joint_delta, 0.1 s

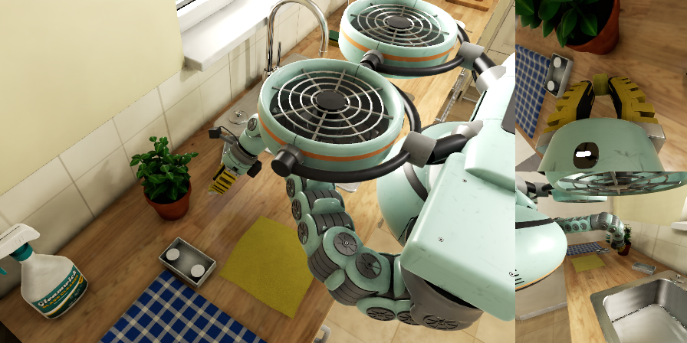R joints 70 35 31 0 28 -34 117, 167 -500 1006, 53 -36 -77, -80 -50 -31, 22. Torso joints 574. Camera 600 -97 1725, -55 -36 -76, -56 83 1

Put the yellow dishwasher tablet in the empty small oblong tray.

R460478497538439510578496
